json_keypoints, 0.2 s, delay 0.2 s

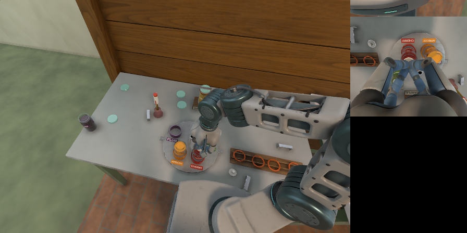R 304 136 156, 0 0 -100, 71 71 0, 6, tips 0 -12 157, 13 0 157, 0 13 158, -12 0 157. Base. Camera 10 179 757, 56 13 -82, 23 -97 0
{"arm": {"points": [303.7, 136.4, 275.6, 294.9, 127.4, 155.6, 313.0, 145.5, 155.6], "thumb": [0.0, -11.8, 157.2], "index": [12.7, 0.0, 157.5], "middle": [0.0, 12.8, 157.5], "ring": [-12.3, 0.0, 157.1]}, "base": [0.0, 0.0, 0.000]}

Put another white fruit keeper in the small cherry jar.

{"arm": {"points": [303.6, 137.7, 274.5, 296.7, 130.5, 154.5, 310.9, 144.7, 154.5], "thumb": [0.0, -6.9, 154.4], "index": [4.9, 0.0, 153.7], "middle": [0.0, 4.1, 152.9], "ring": [-5.5, 0.0, 153.5]}}
